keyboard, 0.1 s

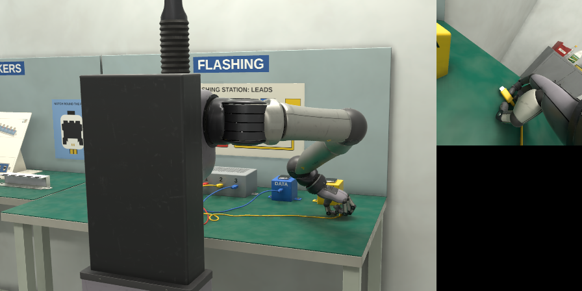R 360 453 1518, 21 95 23, 90 -10 -41, 11, tips 14 22 90, 15 55 91, 6 36 62, -8 34 55. Base. Camera 452, 0 15 99, 100 2 0

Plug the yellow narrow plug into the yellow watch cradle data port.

> r4 s1
